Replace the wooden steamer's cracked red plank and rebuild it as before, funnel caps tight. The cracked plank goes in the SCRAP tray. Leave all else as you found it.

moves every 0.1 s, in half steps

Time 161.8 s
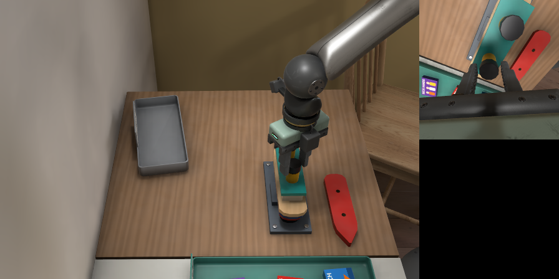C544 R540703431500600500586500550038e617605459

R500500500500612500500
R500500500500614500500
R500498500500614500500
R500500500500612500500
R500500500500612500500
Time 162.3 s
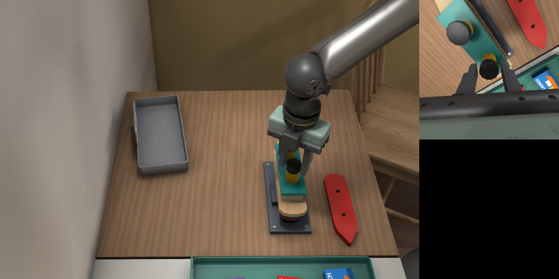C544 R540703431500600500579500439038e619603451

R500500500500612500500
R500500500500612500500
R500500500500614500500
R500500500500614500500
R500500500500612500500
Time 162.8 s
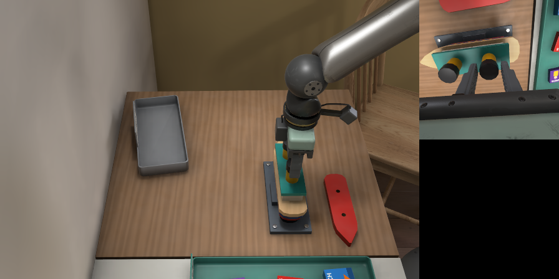C544 R540703431499600500484500401038e620603443

R499500502500612500500
R500500500500614500500
R500500500500614500500
R500500500500612500500
R500500500500612500500
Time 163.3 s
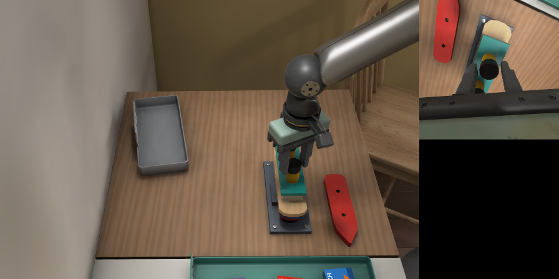C544 R540703431500600501406500467038e621603435

R500500500500612500500
R500500500500612500500
R500502500500614500500
R500502500500614500500
R500500500500612500500
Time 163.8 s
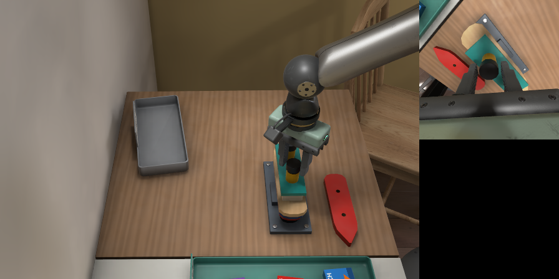C544 R540703431500600500420500560038e622605427

R500500500500612500500
R501500498500608500500
R502500501500602500500e504518451
R502500501500568500500e503520450
R500500497502526501500
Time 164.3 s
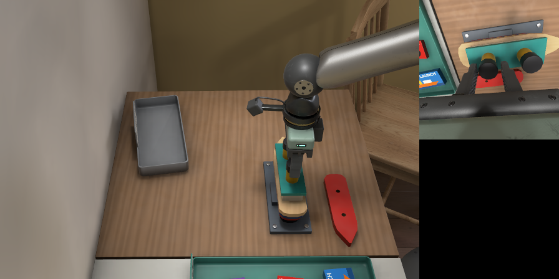C544 R540703431500600500509500600038e622609416

hold
hold
R498500499500486500462e498504496
R500500500500466500500e498506493
R500500500500432500500
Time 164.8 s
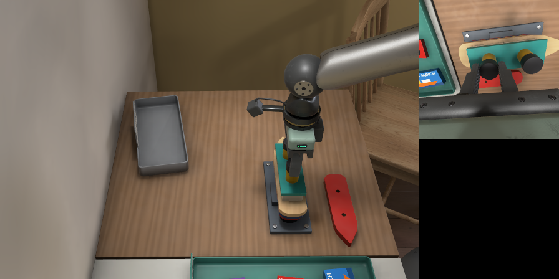C544 R540703431500600500499500600030e623610414

R500500500500400500500
R500500500500386500500
R500500500501382498500
R500500500500382500500
R500500500500384500500
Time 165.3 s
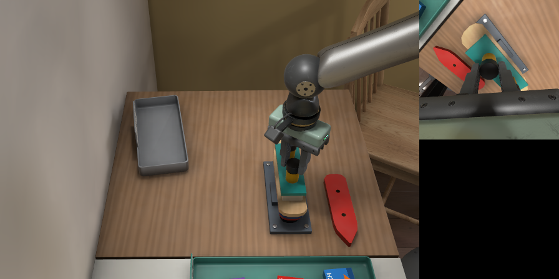C544 R540702431500600500419500559030e622606423

R500500500500384500500
R500500500500382500500
R500500500500382500500
R500500500500384500500
R500500500500384500500
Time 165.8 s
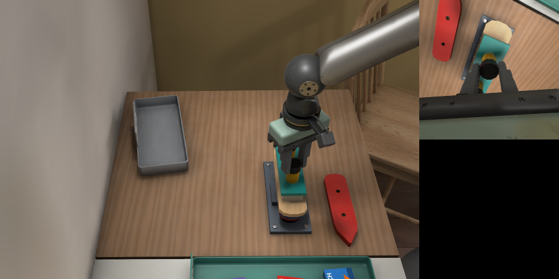C544 R540702431500600500417500444030e622604432

R500500500500382500500
R500500500500382500500
R500500500500384500500
R500500500500384500500
R500500500500382500500
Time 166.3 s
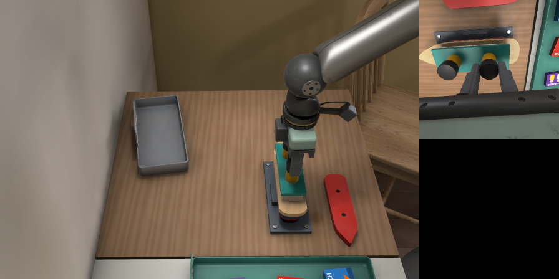C544 R540702431500600500513500401030e621603441

R500500500500382500500
R500500500500384500500
R500500500500384500500
R500500500500382500500
R500500500500382500500
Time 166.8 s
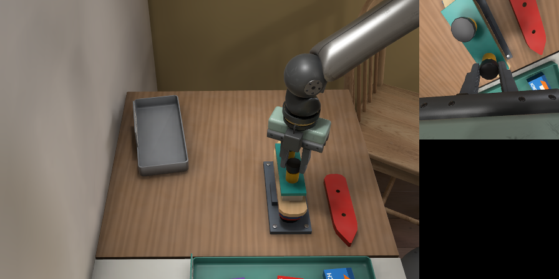C544 R540702431500600500595500468030e619603449

R500500500500384500500
R500500500500384500500
R500500500500382500500
R500500500500382500500
R500500500500384500500
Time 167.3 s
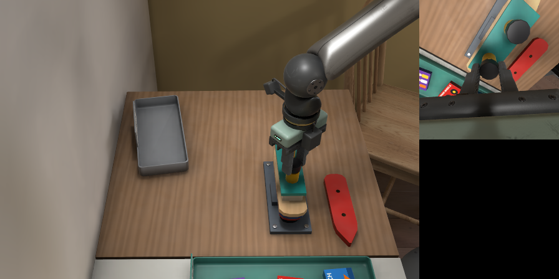C544 R540702431500600500570500571030e617605457

R500498500500384500500
R500498500500384500500
R500498500500392500500
R500500500500402500500e490514536
R502490501500428500500e492516543
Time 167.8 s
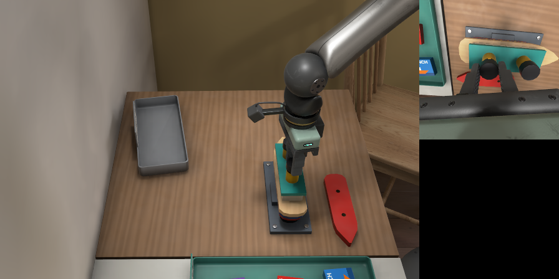C544 R540702431500600500474500597030e615608466

R500466503500468500500e504504529
R503452513500508500500
R504456529500540500500
R503470549498566499500
R504490564498584499500
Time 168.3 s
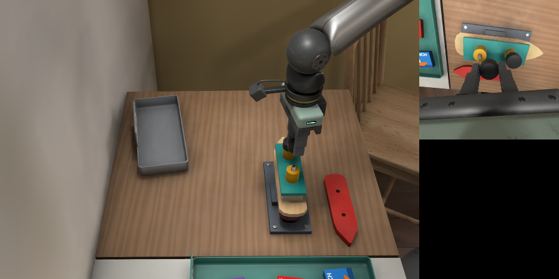C544 R541692437500600500488500599030e620605470

R506506570500594500500
R508518575500596500500
R508526575501596498500
R506530573501596498500
R506534570502596501500
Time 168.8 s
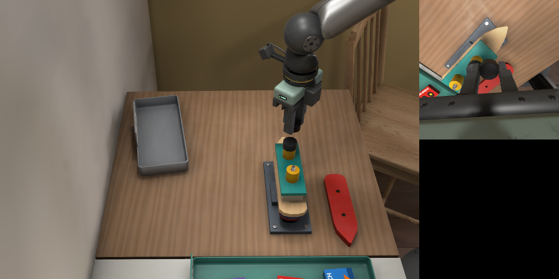C544 R543697457501600500571500570030e624602471

R508538572502596501500
R508540572500594500500
R506544573500596500500
R505546575500596500500
R505548572500596500500
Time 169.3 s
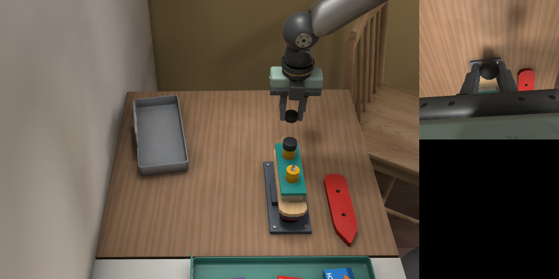C544 R545709477500600499599500486030e622604473

R508552572500596500500
R508554572500596500500
R506560573500596500500
R505566572500596500500
R507568563500584500500
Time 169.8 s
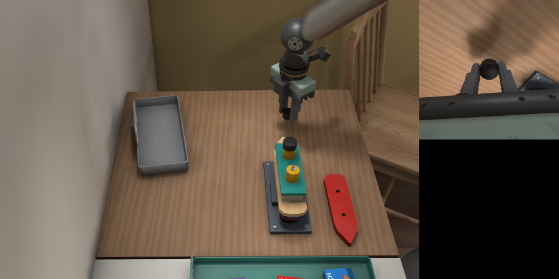C544 R547725497500600499549500413030e615611477

R506566549500564500500
R504554529500540500500
R501536511
R499518502
hold
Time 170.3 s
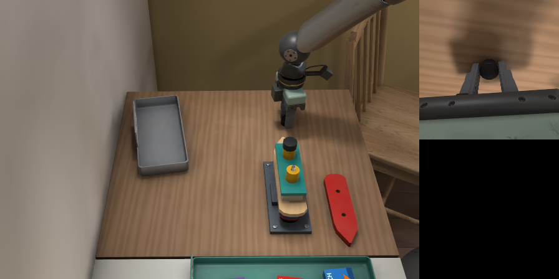C544 R547737504500600499518499402030e610618479

hold
R500502500500500500514
hold
hold
hold
R500496500
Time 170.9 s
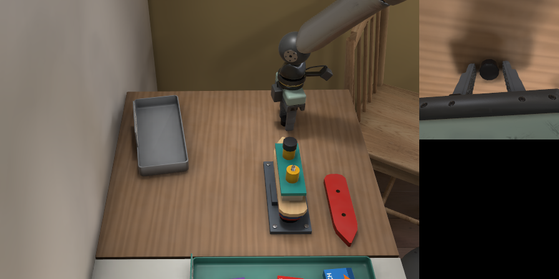C544 R547738505500600499518500402044e610618479

R500476500
R500452497500504500500
R497430482500530500500
R495418465501558498500
R494422451501580498500
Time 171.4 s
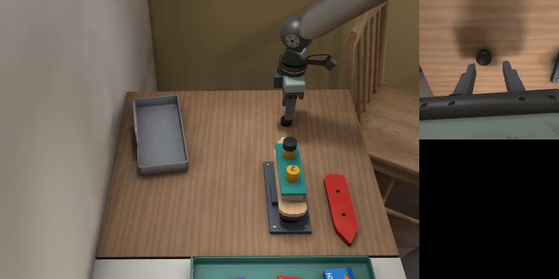C544 R547723501500600500496500400044e614611473

R494436445500592500500
R492448444500598500500
R495454444500598500500
R494460442500598500500
R494462442498598499500
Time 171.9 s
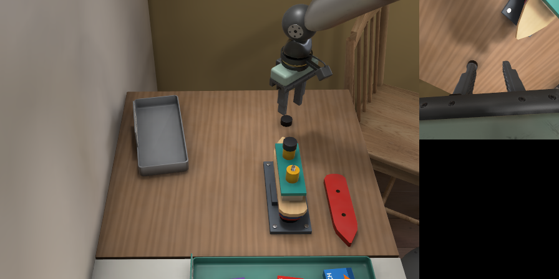C544 R545708485500600501418500442044e618604456

R492466444498598499500
R492468444500598500500
R494470442500600500500
R494472442500600500500
R492476444500598500500
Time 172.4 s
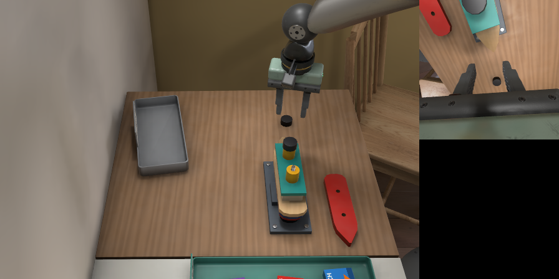C544 R543700469500600500405500532044e621602442

R492478444500598500500
R492482444500598500500
R494486442500598500500
R494492445500598500500
R494500448500590500500
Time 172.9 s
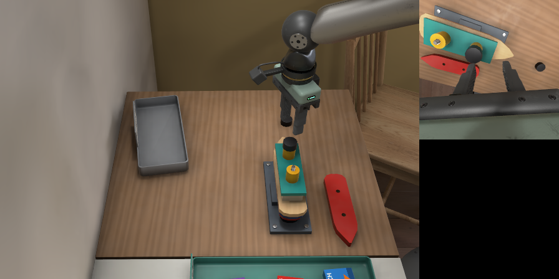C544 R541695454500600500469500595044e622604429

R494516461500568500500
R496532476500544500500
R499540489500522500500
R501538496
R500522500
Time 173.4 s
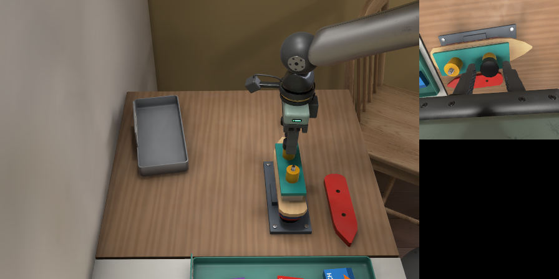C544 R540703447500600500506500600044e620608423

hold
hold
hold
R500500500500500500460
R500500500500500500460
R500500500500500500460
